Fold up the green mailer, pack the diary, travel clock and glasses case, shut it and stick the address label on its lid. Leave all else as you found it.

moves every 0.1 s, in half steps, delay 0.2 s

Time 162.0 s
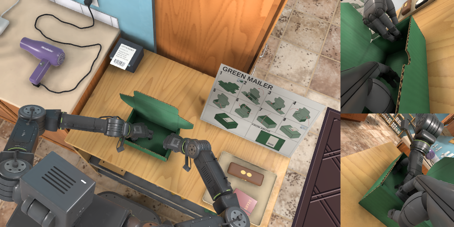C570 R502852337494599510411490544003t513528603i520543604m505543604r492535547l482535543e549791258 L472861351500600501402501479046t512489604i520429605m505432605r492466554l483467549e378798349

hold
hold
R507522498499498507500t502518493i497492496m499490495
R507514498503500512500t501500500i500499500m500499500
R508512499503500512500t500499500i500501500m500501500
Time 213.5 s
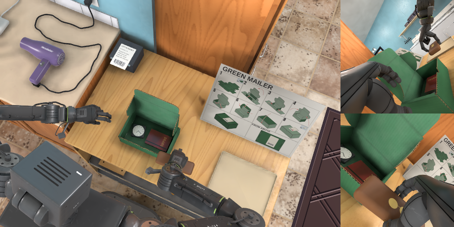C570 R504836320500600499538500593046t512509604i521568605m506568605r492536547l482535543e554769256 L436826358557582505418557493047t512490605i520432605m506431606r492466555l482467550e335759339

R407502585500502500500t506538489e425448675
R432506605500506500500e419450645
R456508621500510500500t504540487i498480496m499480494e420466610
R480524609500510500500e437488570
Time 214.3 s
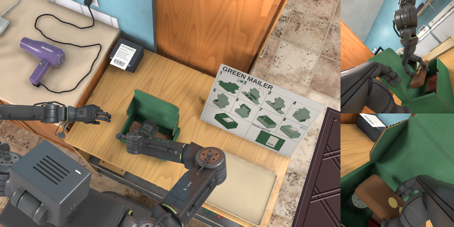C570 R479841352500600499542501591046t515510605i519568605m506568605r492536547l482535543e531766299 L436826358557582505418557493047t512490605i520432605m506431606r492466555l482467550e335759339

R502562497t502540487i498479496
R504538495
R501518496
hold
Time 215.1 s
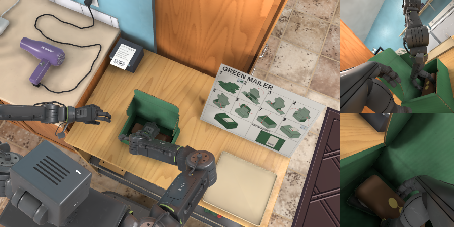C570 R479857354500600500543500590046t514510605i519568605m506568605r492536547l482535543e525774299 L436826358557582505418557493047t512490605i520432605m506431606r492466555l482467550e335759339

R504500495
hold
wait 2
Rt500535490i499483497m499483495 L514530496499506494500
Rt500515498i500493499m500492498 L526562493500510490500
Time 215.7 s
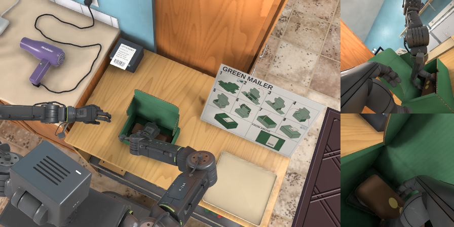C570 R480857354500600500543500590046t514510605i519568605m506568605r492536547l482535543e526774298 L436826358557582505418557493047t512490605i520432605m506431606r492466555l482467550e335759339

Rt501500500i500501500m501500500 L536588490501514486500
Rt501499500m500501500 L536588493501514486500
Rt501499500i500502500m500502500 L526562493500510490500
Rt500499500i500502500m500502500
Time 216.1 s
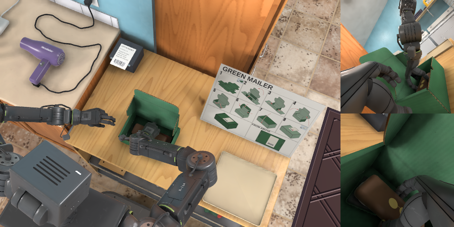C570 R480857354500600499543500590049t514507605i519569605m506569605r492536547l482535543e526774298 L440836357562579502421562498047t512490605i520432605m506431606r492466555l482467550e341766341

Rt500497500i500504500m500504500
Rt500491499i500509500m500509500r500499501l500500502
Rt499492500i500509500m500509500r500498505l500498504e501532476
R498500499t499495500i500505500m500505500r500499504l501497504e503562448 L501500498
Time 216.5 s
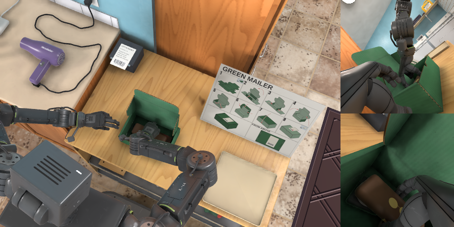C570 R480857354500600500543500590055t514505604i519573605m506572605r492536547l482535543e526774298 L442842357565576499424565500047t512490605i520432605m506431606r492466555l482467550e347772342

R501500498t499500500i500501500r500499506l501499504e497586426
Re488590419
Rr500500504l500500501e476588417
Rm499500500r500500502l500500501e463586417
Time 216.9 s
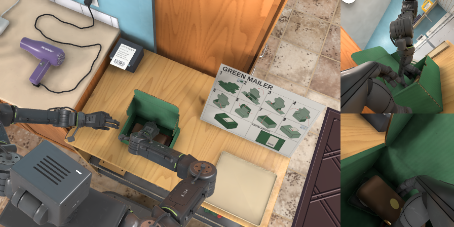C570 R479857354500600499543501591068t513499604i519580605m506579605r492534553l482533548e526782292 L442842357564577500423564500047t512490605i520432605m506431606r492466555l482467550e347772342

Re449582419
R501500498l500500501e437578422
Re424572425
Re413564429
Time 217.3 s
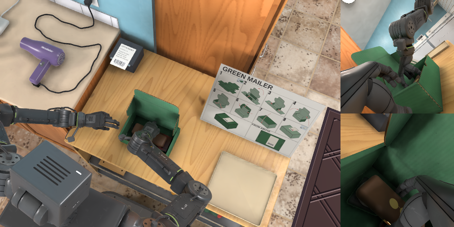C570 R479857354500600499542502591067t513499604i519579605m505579605r492534555l482533549e521797278 L442842357564577500423564500047t512490605i520432605m506431606r492466555l482467550e347772342

R502496497e407554437
R504466495e432534457
R504430495504502498500
R499408489513502493500
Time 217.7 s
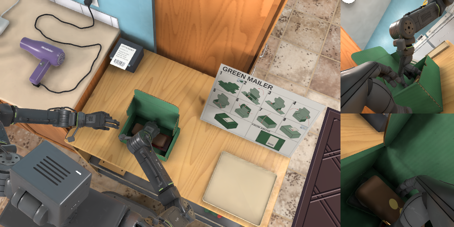C570 R480857354499600498542502591067t513499604i519579605m505579605r492534555l482533550e507808267 L442842357564577500423564500047t512490605i520432605m506431606r492466555l482467550e347772342

R492410478524500489500
R483422466534500483500
R481432460540500481500e484516434
R487436464545500479500e471518426
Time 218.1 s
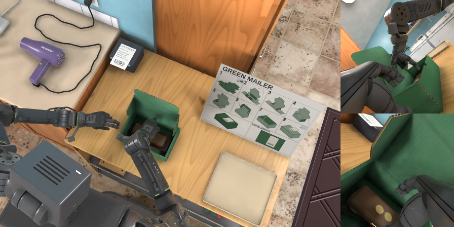C570 R479843352504600507543492590067t513499604i519579605m505579605r492534555l482533550e504810262 L442843357564577499423564500047t512490605i520432605m506431606r492466555l482467550e347772342

R495438473546500480500e467516426
R501440480547500479500e469510432
R504440485547500479500e482506442
R504440485547500479500e497500452
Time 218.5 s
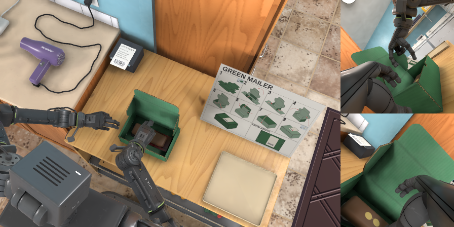C570 R478832347515594531540466585067t513499604i519579605m505579605r492534555l482533550e500813250 L442842357564576500424564500047t512490605i520432605m506431606r492466555l482467550e347772342

R504440485547500479500
R506442489547500479500
R507444495547498479500
R511448506547498479500
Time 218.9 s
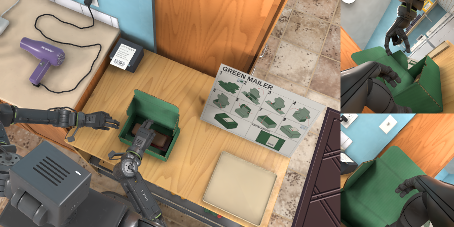C570 R479822346526580554535440572067t513499604i519579605m505579605r492534555l482533550e499813242 L442842357564577500423564500047t512490605i520432605m506431606r492466555l482467550e347772343

R514452514547498479500
R517454521547500479500e527496521
R515454522547500479500
R517454524547500479500
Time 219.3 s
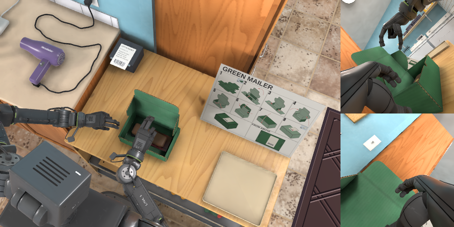C570 R482812348535559573525419553067t513499604i519579605m505579605r492534555l482533550e501812239 L442842357564577500423564500047t512490605i520432605m506431606r492466555l482467550e347772343

R518456522546498480500
R513468516534498486500
hold
hold
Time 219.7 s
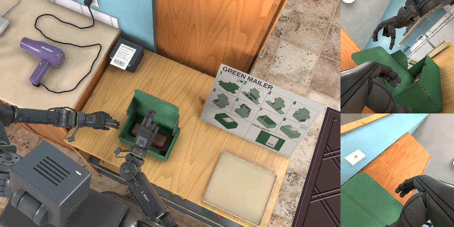C570 R485804353541533585514405529067t513499604i519579605m505579605r492534555l482533550e506812244 L442842357564577500423564500047t512490605i520432605m506431606r492466555l482467550e347772343

hold
hold
hold
Rt500498500i500502500m500501500r500500503l501499501
Rt500495500i499506500m500505500r499500518l502496509
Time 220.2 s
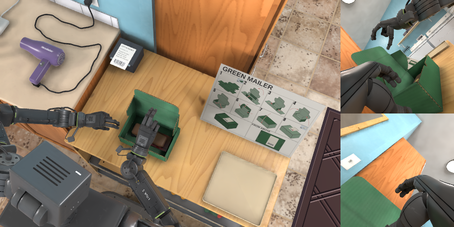C570 R485802353541528587512404525067t513499604i519579605m505579605r492534555l482533550e507811246 L442842357564577500423564500047t512490605i520432605m506431606r492466555l482467550e347772342

Rt500492499i498508499m499508500r497520541l500506530
Rt500492499i498506499m498509500r497544543l496533539
Ri499504499r499550526l492555525
Rr500536506l495544507
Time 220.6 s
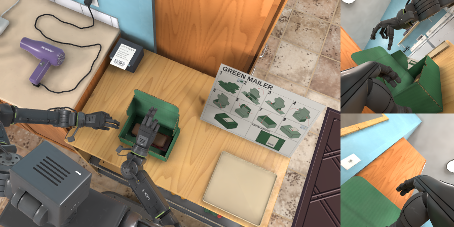C570 R485802353541528587512404525080t513493604i518586605m504585605r490541588l483532572e507811246 L442842357564577500423564500047t512490605i520432605m506431606r492466555l482467550e347772342

Rm500501500r501518498l498524496
Rr500509498l500509496
R507500511t500505501i500495501m500495500r500497499l500499501 L509508502500502500500
R518500535t500510501i500489501m500489500r500495500l500496502 L524532509500506500500
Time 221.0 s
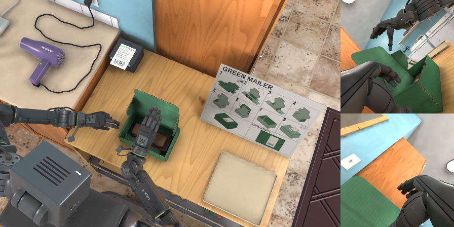C570 R485802353541528587512404525080t513489603i518590604m503590605r490587603l477584588e507811246 L442842357564577500423564500047t512490605i520432605m506431606r492466555l482467550e347772342

R530500559t500511503i500494502m500495500r500493500 L531546512500508500500
R539500574t500502500i500499500r500498500l500499500 L525546510
R533506567t500502500i500497500m500497500r500496500l500498501 L513532503
R522518543t500512501i500493501
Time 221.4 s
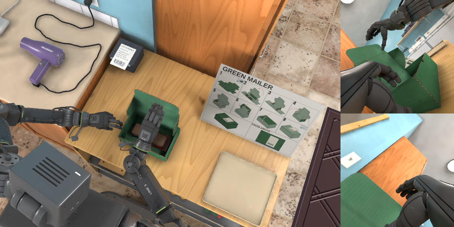C570 R488803360541527587512404525071t513498605i518582606m503582605r490582602l477581589e507811250 L446848358565576497424565502047t512490605i520432605m506431606r492466555l482467550e352775344

R509524517505500497500t501529499i500487500m500491499
R502524497517500491500t500499500i500509498m500500499 Li499505501m500504500
R497520488531500486500t500506499i500498500m500497500r500497500 Li499506501m500505500
R495516481539500483500r500497501 Li499507501m500506500
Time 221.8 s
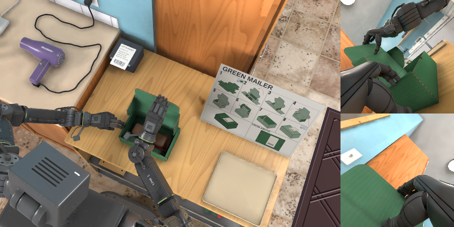C570 R492805367542525587511403522052t513515606i517580607m503579605r490580602l477580590e508810257 L446849359566575497425566503051t512490605i520427605m505428605r492466555l482467550e355778344

R493516479543500481500t500504498i500492501m500485500r500497501l500498501e485500522 Li499508500m500507500
R495516478543500481500t500503499i500489500m500486500l500493502e473504522 Li500509500
R491520473539500483500t500500499i500491500m500488500r500499500l500491501e463508514 Li500510500m501508500
R486526463530498485500t500498500i500494500m500490500e460510499
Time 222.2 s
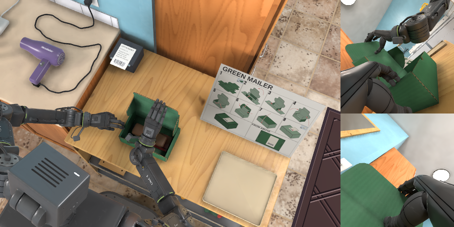C570 R490806364543501590501400500053t513515605i518582606m503580605r490582602l477578591e507809261 L446849359566575497425566503050t512490605i520427605m505428605r492466555l482467550e355778344

R482532455520500491500t500497500l500498500e455514482 Li500511500m501508500
R480540454512500494500t500495500e446518468 Li499511499m500509499
R482548455t499495500r500498501e440520460 L502512497i499511499
R484556456499500502500t499487500i500493501m500496500r500493501l500509498e438518456 Li499511499
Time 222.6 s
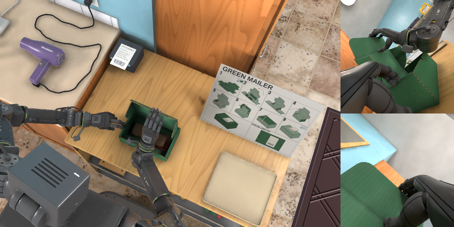C570 R488808358542481589492402483057t513514605i518584604m503582606r490585601l477570592e501811261 L447849359566575497425566503049t512490605i520429606m505429606r492466555l482467550e355778344

R484556459492500504500i500493501r500493501e446512452 Li500512499m501509499
R488542470491500505500i500494501m500499499e463506463
Ri500494501
Rr500497500 Li499513499
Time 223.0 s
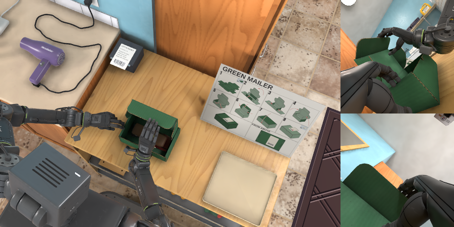C570 R484816351542482589492402484065t512502605i518581605m503579606r490580602l476579590e492814254 L447849359566575497425566503048t512490605i520429605m505430605r492466555l482467550e355778344

R501502498499500502500i499495501 Lm500509499
Lm500510499
Li499514499
Ri500496500 L501500498500500500500
